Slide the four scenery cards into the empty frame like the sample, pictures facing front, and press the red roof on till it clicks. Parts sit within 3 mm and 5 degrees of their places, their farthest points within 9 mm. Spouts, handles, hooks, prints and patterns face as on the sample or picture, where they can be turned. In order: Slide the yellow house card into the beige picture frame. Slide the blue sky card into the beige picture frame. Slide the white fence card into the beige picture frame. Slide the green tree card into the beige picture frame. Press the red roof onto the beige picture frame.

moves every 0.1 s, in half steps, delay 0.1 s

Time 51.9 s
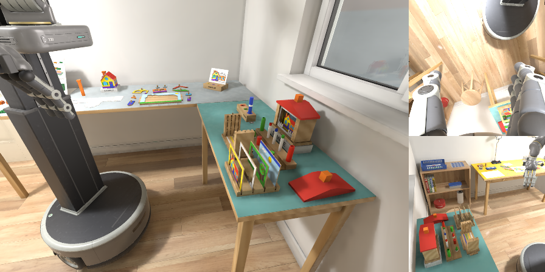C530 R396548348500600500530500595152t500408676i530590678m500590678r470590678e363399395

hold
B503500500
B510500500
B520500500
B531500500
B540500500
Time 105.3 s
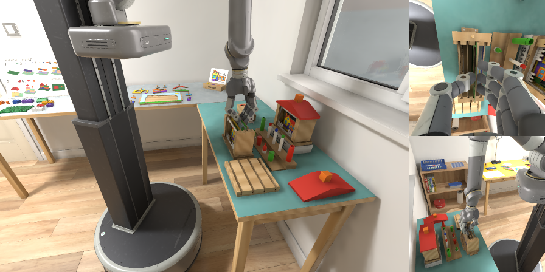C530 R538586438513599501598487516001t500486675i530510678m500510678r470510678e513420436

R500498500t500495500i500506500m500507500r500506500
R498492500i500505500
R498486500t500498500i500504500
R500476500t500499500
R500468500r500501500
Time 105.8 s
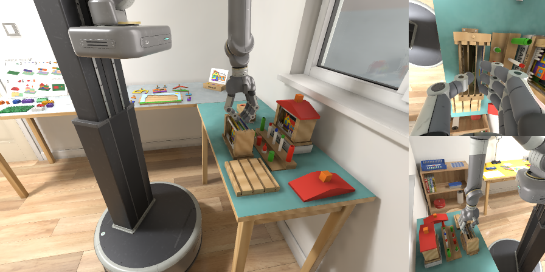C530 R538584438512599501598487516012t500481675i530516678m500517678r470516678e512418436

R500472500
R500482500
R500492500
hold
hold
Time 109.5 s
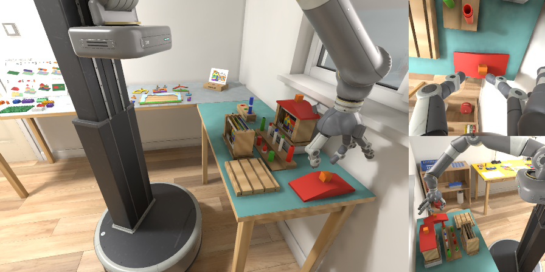C530 R597593372504600502597496523044t500462676i530624657m500529678r470625656e520459382

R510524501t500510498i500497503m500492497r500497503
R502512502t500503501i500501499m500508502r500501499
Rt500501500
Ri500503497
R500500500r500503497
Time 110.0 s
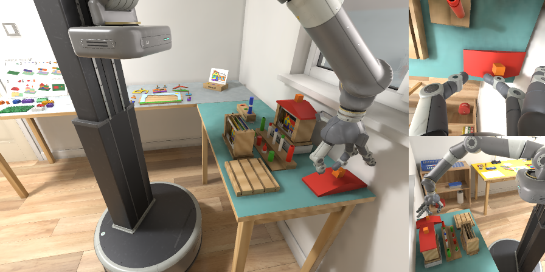C530 R600598372505600501597495523034t500469676i530622659m500526678r470622659e521466384

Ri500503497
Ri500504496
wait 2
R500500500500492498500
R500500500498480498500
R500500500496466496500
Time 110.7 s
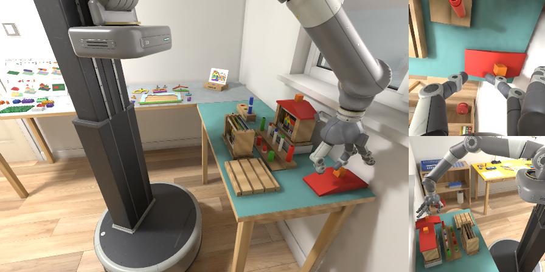C530 R600598372506600501596494527038t500468676i530622659m500529678r470622659e521466384

R502500502495454492500
R504500502495444492500
R506498503495440492500
R510500503495440492500
R514500505495440492500
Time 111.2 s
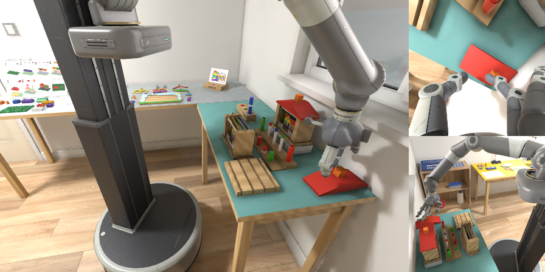C530 R602598373512599501567491574038t500468676i530622659m500529678r470622659e519465379

R521500508495440492500
R525500508495440490500
R527500512495440490500
R529500511495440492500
R531500511495444492500
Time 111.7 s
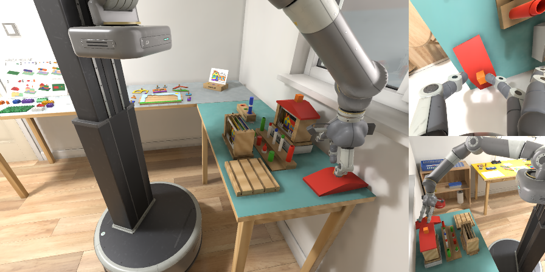C530 R608598375518598505520492598038t500468676i530622659m500529678r470622659e518469377

R529500509495448492500
R523500508497458494500
R517500507497470494500
R512500505498480496500
R506498503500488498500
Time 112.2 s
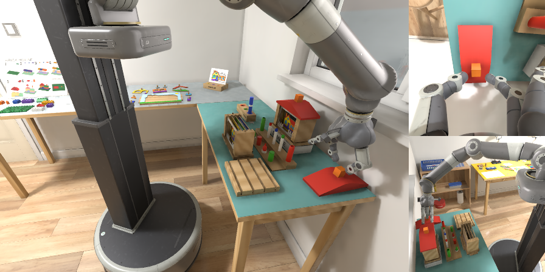C530 R614598378520598509479495598038t500468676i530622659m500529678r470622659e518476377

R502500502
hold
R500500500
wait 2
R498510498498500500500
R498520498
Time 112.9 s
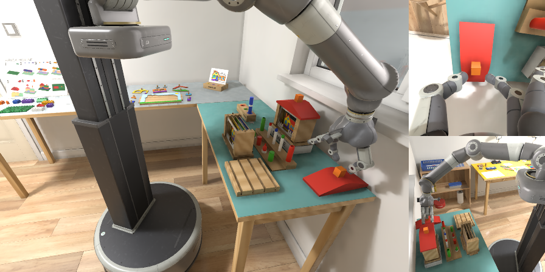C530 R615598378520597510476495597038t500468676i530622659m500529678r470622659e518478377

R498530500
R500532500
R500526500
R500518500
R500508500
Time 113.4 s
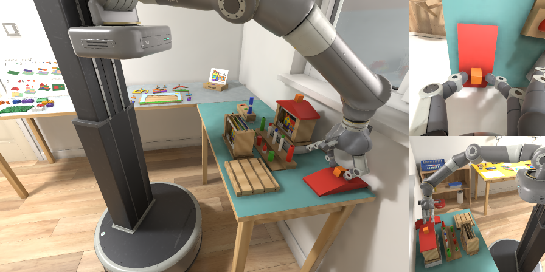C530 R615605378520598509476496597038t500468676i530622659m500529678r470622659e518484379

hold
hold
Rt500504500i500503497m500495500r500503498
R500500500
Rt500504500m500495500
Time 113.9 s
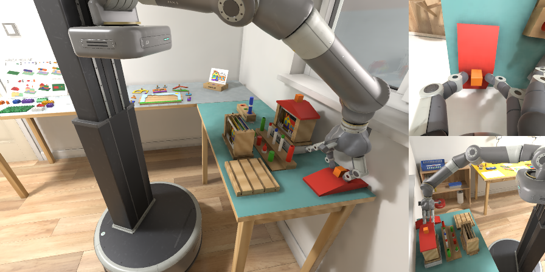C530 R615606378520598509476496597034t500469676i530622660m500527678r470623658e519485379

Rt500504500i500503497m500495500
Rt500504500m500495500
Rt500504501m500495500
Rt500504501m500495500
Rt500505500m500499500
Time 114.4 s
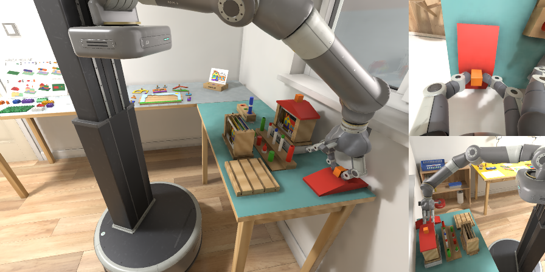C530 R615606378520598509476496597022t500475676i530621661m500520679r470625657e519485379

Rt500506498i500503497m500490497r500499501
Rt500516493i500500499m500473488r500494505
Rt500526487i500497503m500458476r500493506
Rt500529485i500495504m500456473r500492506
R500498500t500529486i500494504m500455473r500492506
R498488500i500494505r500492506
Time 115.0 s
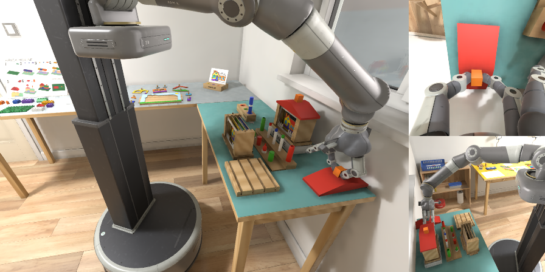C530 R615606378520598509476496597017t500478675i530616664m500518678r470618662e519485379

R492474499i500493505r500492505
R480452496i500492505r500492505
R463434495i500495503r500492505e476416458
R442430497r500492505
R421434497i500497502r500492504
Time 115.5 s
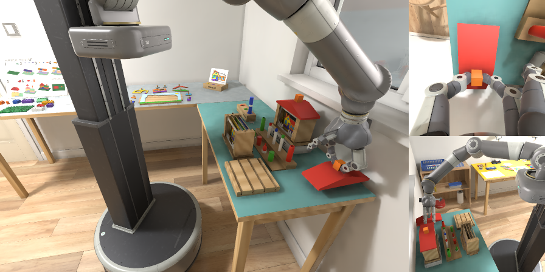C530 R610597377520597509476496597017t500478675i530605672m500518678r470606671e516472373

R411440496i500496502r500493503
R407446498i500497501r500494502
R404450503
R404452509500502502500i500497501r500498501
R407456520500510502500i500495502
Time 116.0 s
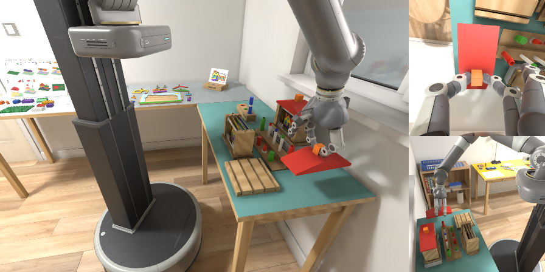C530 R587581377521597509476496597017t500478675i530601674m500518678r470595676e503443364

R411462532502522502500
R424470543502538502500i500496502
R436478548500550502500
R448484551500552502500
R458488552500550502500
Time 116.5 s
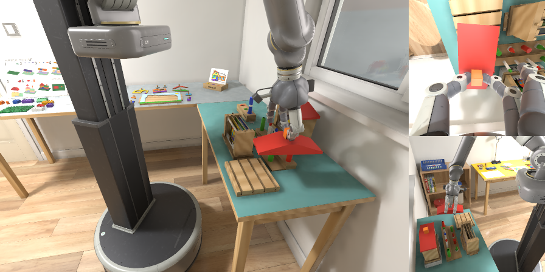C530 R564572386523597503504496600017t500478675i530595676m500518678r470594676e498419378

R464492549500548502500e524466612
R468496551500546502500e522476608
R471496553500546502500e518482609
R473498555500546500500e512488609
R475498556498546500500
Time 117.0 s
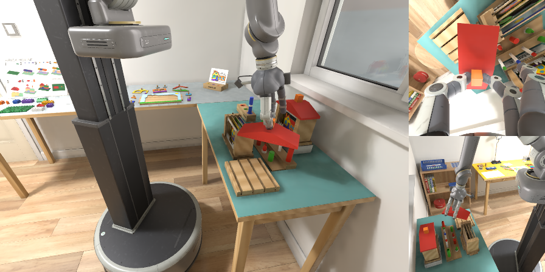C530 R554570400521597494548495588017t500478675i530595676m500518678r470594676e505410409

R473500559498546502500
R472500565500552500500
R468500571500558500500
R466500573500560500500
R466500573500556500500
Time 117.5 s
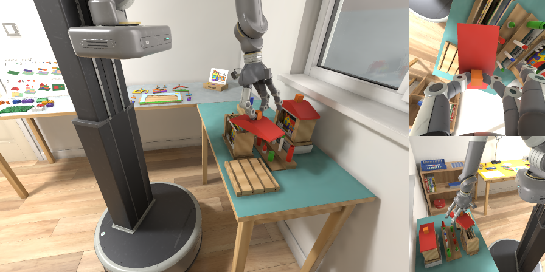C530 R546569417516597484583495555017t500478675i530595676m500518678r470594676e504409438

R467502575500548502500
R466504573500538502500
R473508559500522500500
R481512538
R492512519
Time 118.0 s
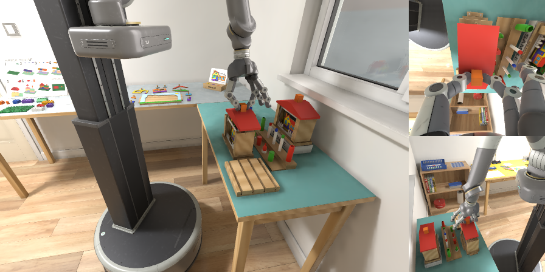C530 R537570436509597479598495517017t500478675i530595676m500518678r470594676e499410458

R499508506
hold
hold
hold
R498502500
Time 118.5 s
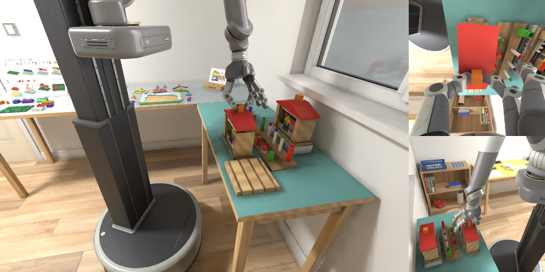C530 R536572438508597479598495517017t500478675i530595676m500518678r470594676e499412460

R498504498
R498504498
R498504498
R498506500
R500506500
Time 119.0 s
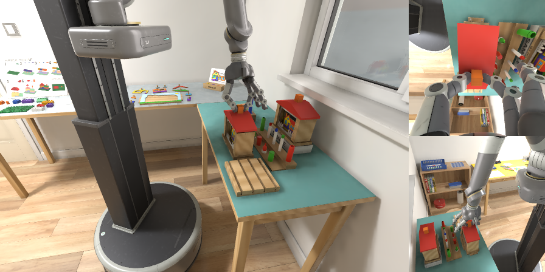C530 R536574438508598479598495517017t500478675i530595676m500518678r470594676e500412460

R500506500
R500508500
R500510498
R500510498
hold
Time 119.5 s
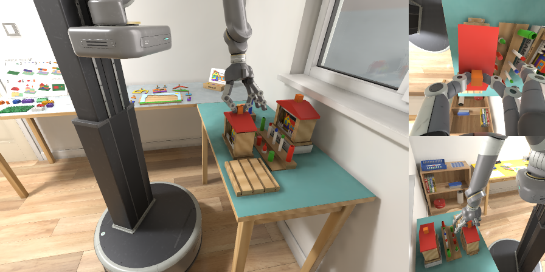C530 R535575438509597479598495517017t500479675i530595676m500518678r470594676e500414461

hold
R500506498
R500502498500498500500
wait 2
R502502498
R502504498500498500500
hold
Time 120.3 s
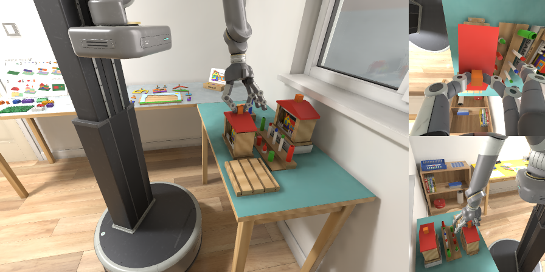C530 R536575438509597479598495518017t500478675i530595676m500518678r470594676e500413461

R500506498
R500508498
R500510498
hold
hold
R502504498
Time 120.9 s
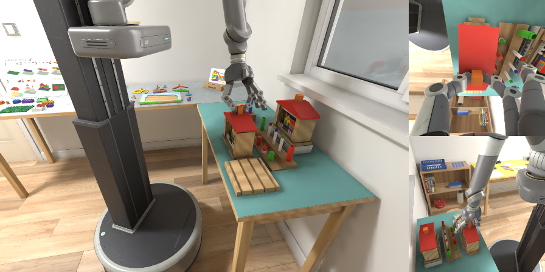C530 R535575438509597479598495518017t500479675i530595676m500518678r470594676e500414462

R502498498
R500494498
R498488500
hold
hold
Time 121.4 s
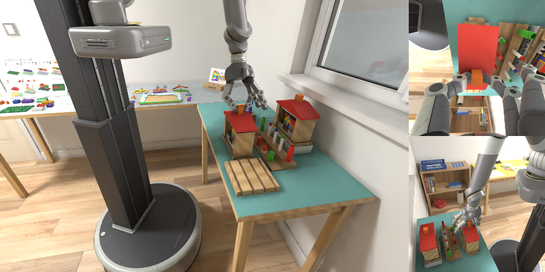C530 R536574438509597479598495519017t500479675i530595676m500518678r470594676e499413461

hold
hold
R502498500500502500500
hold
hold
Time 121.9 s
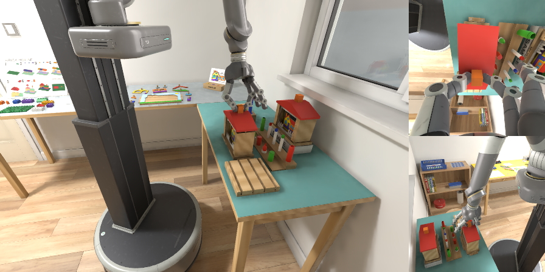C530 R536573438509597479598495518017t500479675i530595676m500518678r470594676e499412461

hold
R498502500
R500504500
R500504500
R500504500
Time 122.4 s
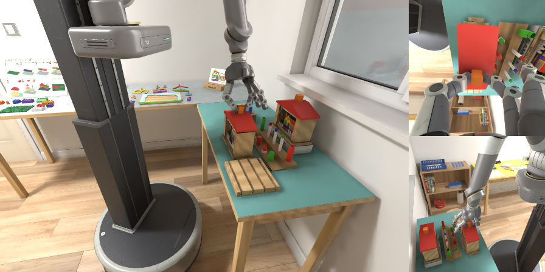C530 R536574438509597479598495518017t500478675i530595676m500518678r470594676e500413461

R500506500
R500506500
R500506500
R500506500
hold
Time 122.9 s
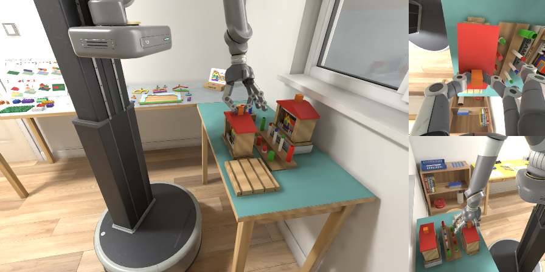C530 R536575438509597479598495518017t500479675i530595676m500518678r470594676e500414462

hold
R500508500
R500512500
R500516500
R500518500
R502522500
